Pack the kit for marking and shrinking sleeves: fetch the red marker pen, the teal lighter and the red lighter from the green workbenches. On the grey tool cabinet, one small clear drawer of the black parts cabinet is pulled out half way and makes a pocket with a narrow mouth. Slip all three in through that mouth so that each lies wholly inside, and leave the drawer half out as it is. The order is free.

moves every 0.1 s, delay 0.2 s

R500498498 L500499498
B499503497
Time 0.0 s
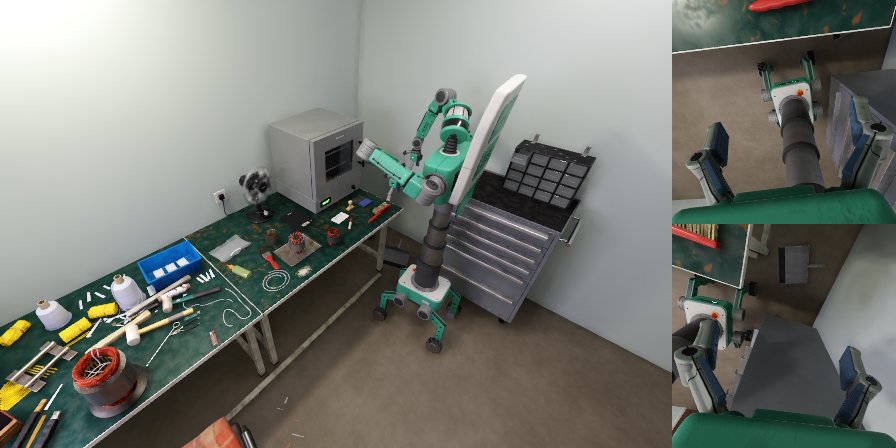C537 R638767760500600500560500580116e665634742 L588767671500600500560500580116e538666620

B498513488
B496526476
R499496495 L499498495 B494538464
B493548454
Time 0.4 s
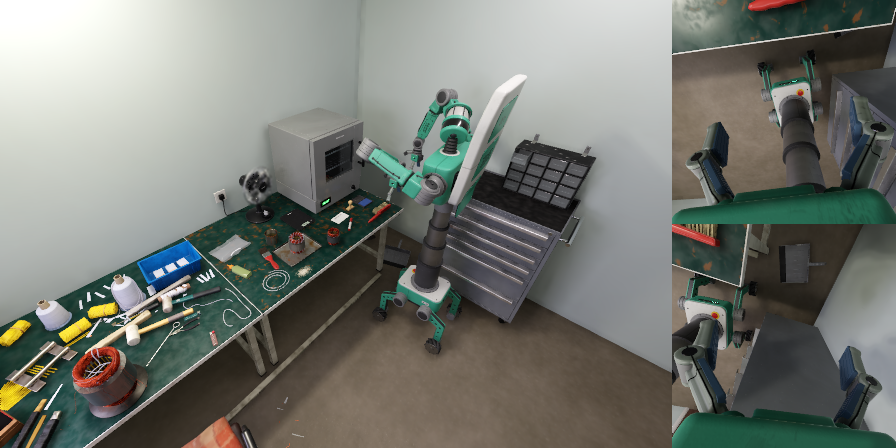C537 R640768759500600499562501578116e666634740 L588767670500600499562501578116e537666620

R497495493 B492557447
B491562442
B491564439
B492563439
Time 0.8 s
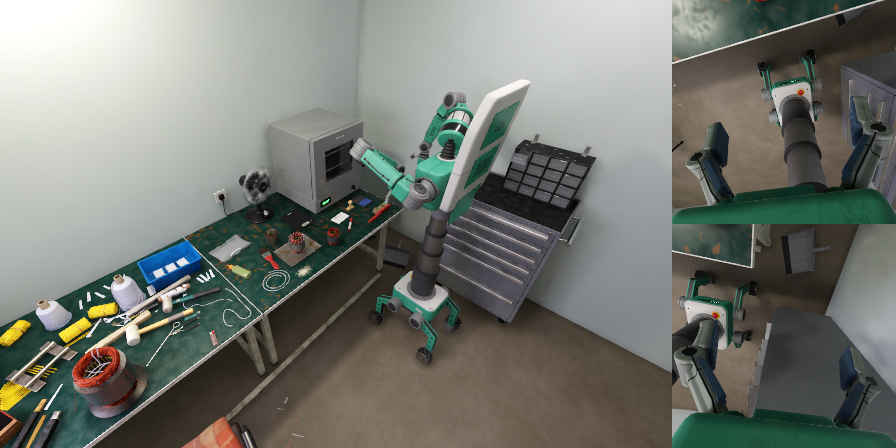C537 R648767740500600500572500569116e670633720 L585767659500600500572500569116e527666617

B492561441
B493555446
B494547454
B495537464
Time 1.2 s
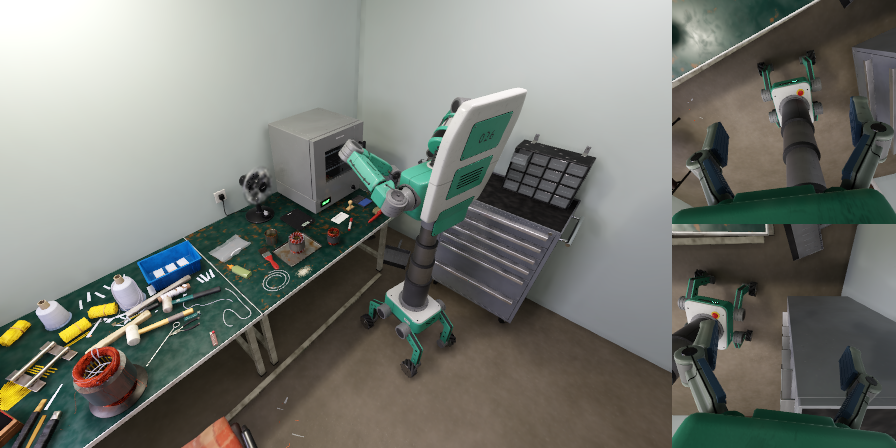C537 R655767712500600500585500553116e675634686 L577767646500600500585500553116e513666617

B495526475
B497513487
hold
hold
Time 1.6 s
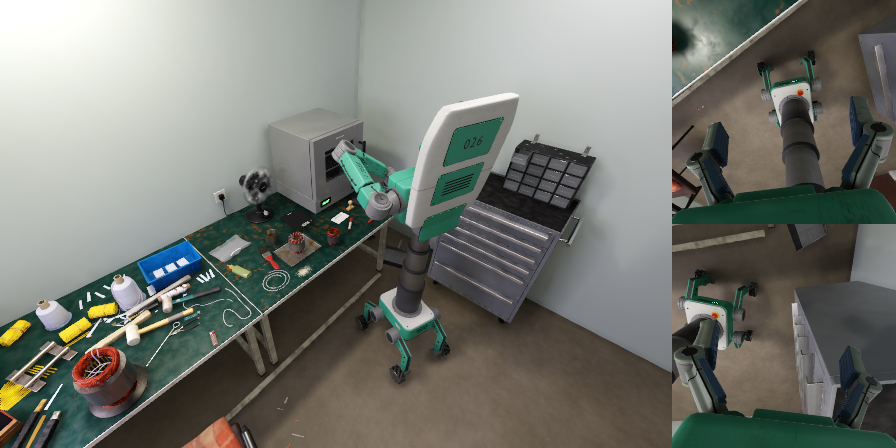C537 R656767701500600500589500547116e675634675 L573767641500600500588500547116e508666618

hold
hold
hold
hold
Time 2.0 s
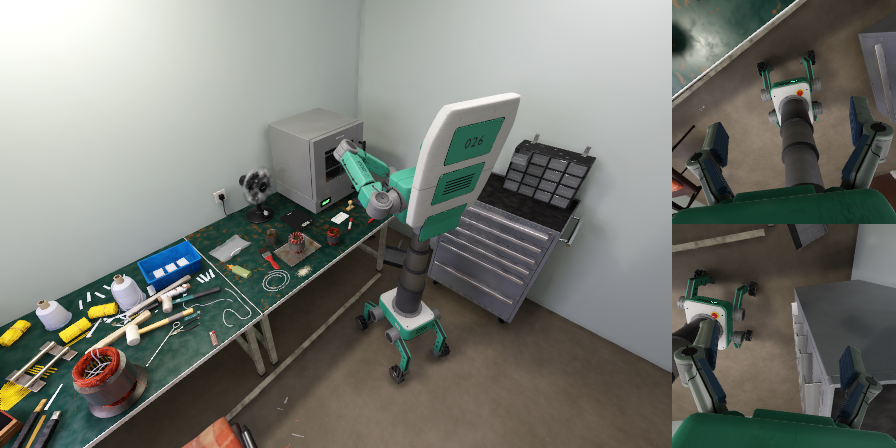C537 R658768702500600499589501546116e675634674 L575767642500600500589501546116e509666618

hold
hold
hold
hold
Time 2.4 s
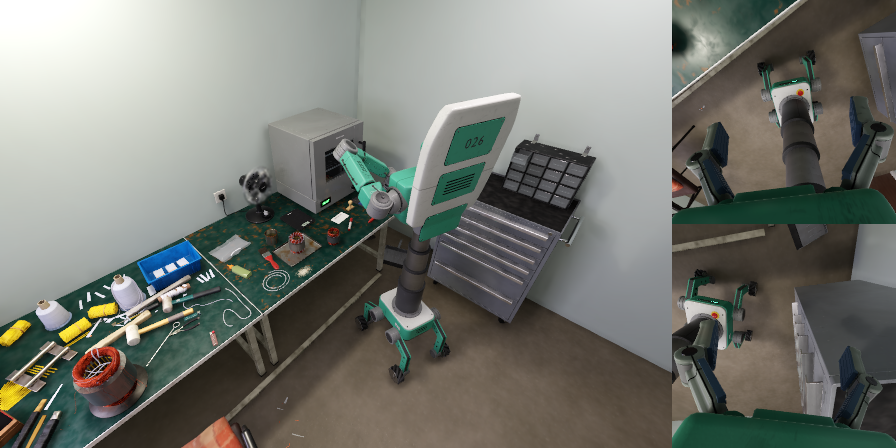C537 R657767702500600500589500546116e674634674 L574767642500600500589500547116e508666617

R497493496 L493501502501502500500
R491487493501500501500 L483505507502505500500
R484478488502500501500 L471509513503508501500
R479472484503500501500 L462513517504510501500
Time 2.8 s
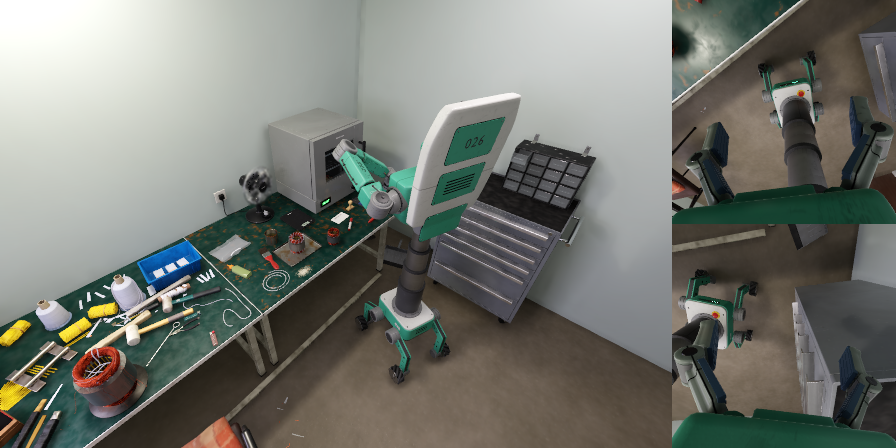C537 R657766701500600500589500546116e674633673 L572768643500600500590500545116e507666617

R476468483503500501500 L458515519505511500500
R476468482503500501500 L457517519505512501490
R477469482502500501500 L458518520505512501500
R478469483502500502500 L460520520505512501460
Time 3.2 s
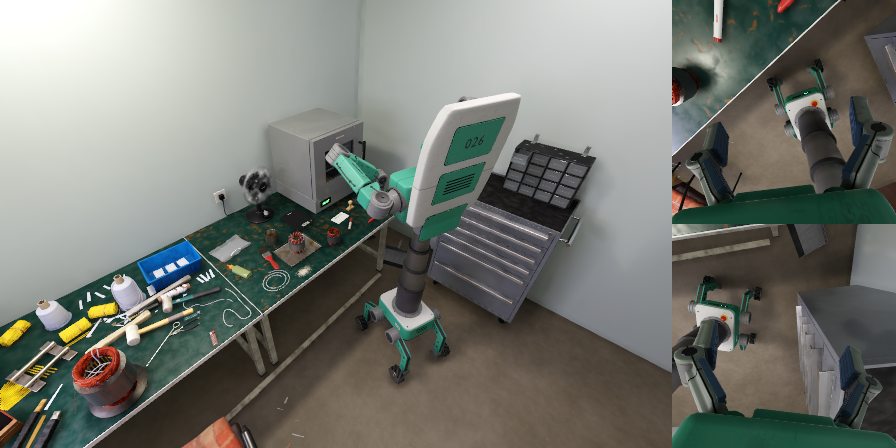C537 R648755696498600504589500546116e670625664 L557774651500600506595498531116e498670614

R478469484502500502500 L461521520506512501460
R477469483502500502500 L461523519506512502460
R477468483503500502500 L462525518505512502460
R477468483 L465528517505512501460
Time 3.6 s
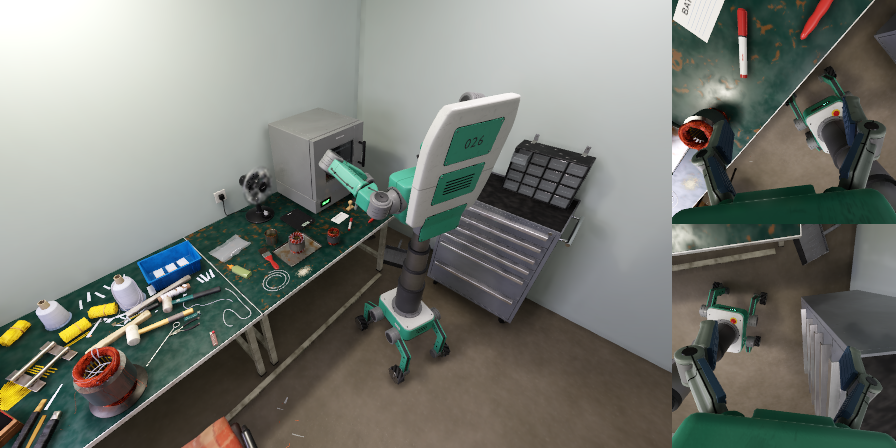C537 R638742689496600508589500546116e668616651 L540783661500599513599498513097e490677610

R477469483502500501500 L467531515506512501460
R477469483503500502500 L471534514505512501500
R478469483502499502500e511494482 L476538511504510501500
R479471484502499502500e530501504 L483539508504507501500
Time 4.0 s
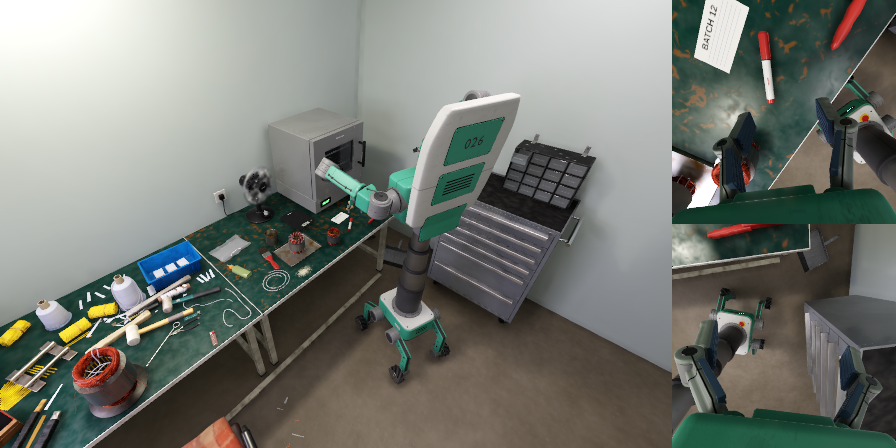C537 R627727682494599513589499546116e668609634 L524799670502598520600499492043e484689608

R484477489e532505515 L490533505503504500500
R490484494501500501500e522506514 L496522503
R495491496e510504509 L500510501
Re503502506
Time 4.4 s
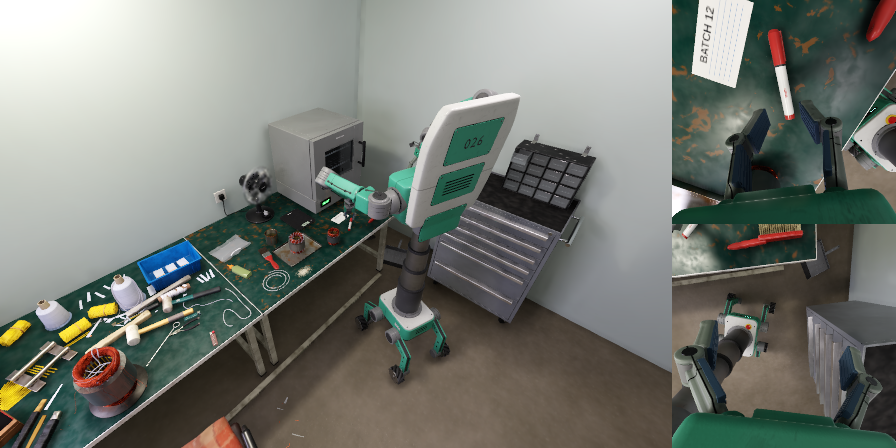C537 R619718677492599515588500547116e677608634 L518812672504597523599500485036e485699608

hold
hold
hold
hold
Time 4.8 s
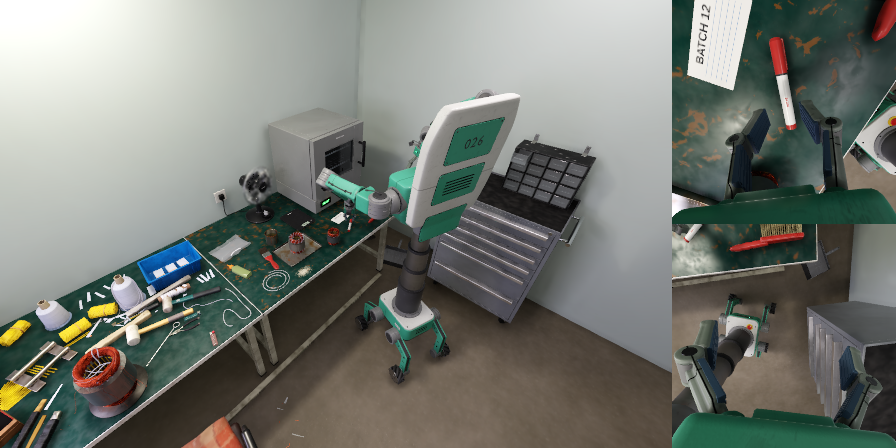C537 R619717677492599515588500547116e680609636 L518814673504597524599500485036e485701608

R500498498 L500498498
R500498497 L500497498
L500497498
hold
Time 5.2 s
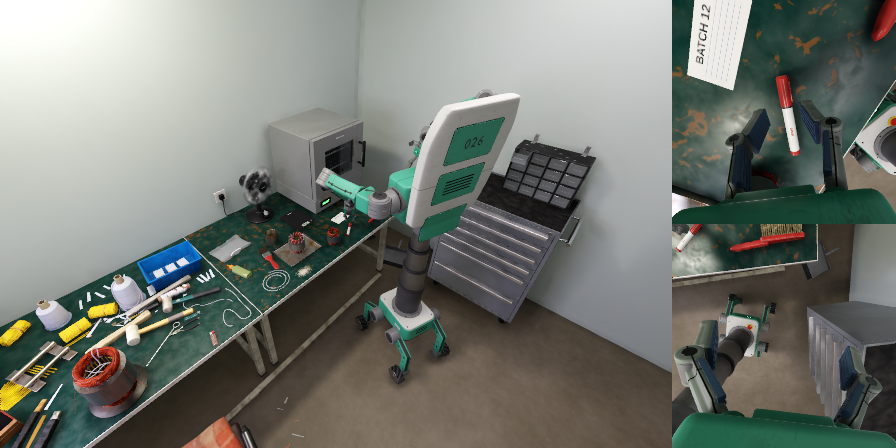C537 R619717676492599515588500547116e680609636 L518814672504597524599500485036e485701608

hold
L499501490499501501500
L498502480
L497504469498501500500
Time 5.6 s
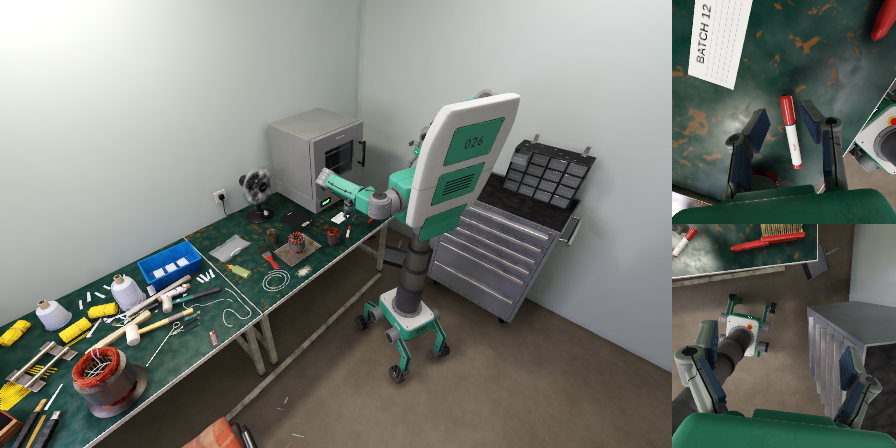C537 R619717676492599515588500547116e680609635 L518814672504597524599500485036e485701608

L495507462497501500500
L495509460496501501500
L495511464496501501500
L497517476
